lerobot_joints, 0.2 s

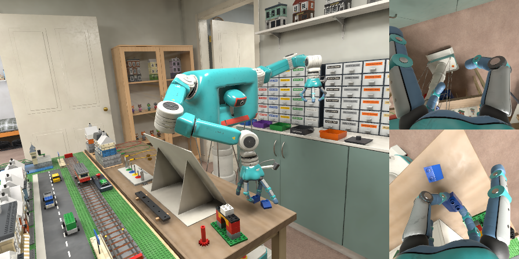R joints 53 58 -72 97 66 -67 140, 464 -301 824, 12 2 -99, 6 -100 -1, 26, tips 0 -20 122, 82 0 119, 0 20 122, -77 0 121. L joints 67 102 -59 128 -76 85 71, 331 401 1083, 1 1 -100, 89 46 1, 54, tips 0 33 114, 96 0 108, 0 -34 114, -96 0 109. Torso joints 501. Base. Camera 966 -946 1269, -77 60 -22, 63 78 -8
{"right_j1.pos": 52.5, "right_j2.pos": 57.6, "right_j3.pos": -72.2, "right_j4.pos": 96.8, "right_j5.pos": 66.4, "right_j6.pos": -66.6, "right_j7.pos": 139.6, "right_grip.pos": 20, "right_thumb_x.pos": 0.0, "right_thumb_y.pos": -19.6, "right_thumb_z.pos": 121.8, "right_index_x.pos": 82.5, "right_index_y.pos": 0.0, "right_index_z.pos": 118.8, "right_middle_x.pos": 0.0, "right_middle_y.pos": 19.6, "right_middle_z.pos": 122.2, "right_ring_x.pos": -77.4, "right_ring_y.pos": 0.0, "right_ring_z.pos": 121.0, "left_j1.pos": 67.0, "left_j2.pos": 101.6, "left_j3.pos": -59.2, "left_j4.pos": 127.6, "left_j5.pos": -75.7, "left_j6.pos": 85.2, "left_j7.pos": 70.7, "left_grip.pos": 43, "left_thumb_x.pos": 0.0, "left_thumb_y.pos": 33.3, "left_thumb_z.pos": 113.6, "left_index_x.pos": 96.3, "left_index_y.pos": 0.0, "left_index_z.pos": 108.3, "left_middle_x.pos": 0.0, "left_middle_y.pos": -33.9, "left_middle_z.pos": 113.9, "left_ring_x.pos": -96.2, "left_ring_y.pos": 0.0, "left_ring_z.pos": 108.5, "t1.pos": 500.9, "forward.pos": 0.0, "left.pos": 0.0, "turn_left.pos": 0.0}

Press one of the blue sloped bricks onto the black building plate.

{"right_j1.pos": 53.3, "right_j2.pos": 58.3, "right_j3.pos": -71.6, "right_j4.pos": 97.4, "right_j5.pos": 67.5, "right_j6.pos": -67.6, "right_j7.pos": 139.3, "right_grip.pos": 9, "right_thumb_x.pos": 0.0, "right_thumb_y.pos": 1.9, "right_thumb_z.pos": 109.1, "right_index_x.pos": 80.5, "right_index_y.pos": 0.0, "right_index_z.pos": 120.3, "right_middle_x.pos": 0.0, "right_middle_y.pos": -11.1, "right_middle_z.pos": 101.4, "right_ring_x.pos": -76.0, "right_ring_y.pos": 0.0, "right_ring_z.pos": 121.8, "left_j1.pos": 67.0, "left_j2.pos": 101.6, "left_j3.pos": -59.2, "left_j4.pos": 127.6, "left_j5.pos": -75.7, "left_j6.pos": 85.2, "left_j7.pos": 70.7, "left_grip.pos": 43, "left_thumb_x.pos": 0.0, "left_thumb_y.pos": 33.2, "left_thumb_z.pos": 113.6, "left_index_x.pos": 95.9, "left_index_y.pos": 0.0, "left_index_z.pos": 108.5, "left_middle_x.pos": 0.0, "left_middle_y.pos": -33.6, "left_middle_z.pos": 113.8, "left_ring_x.pos": -95.7, "left_ring_y.pos": 0.0, "left_ring_z.pos": 109.3, "t1.pos": 500.9, "forward.pos": 0.0, "left.pos": 0.0, "turn_left.pos": 0.0}
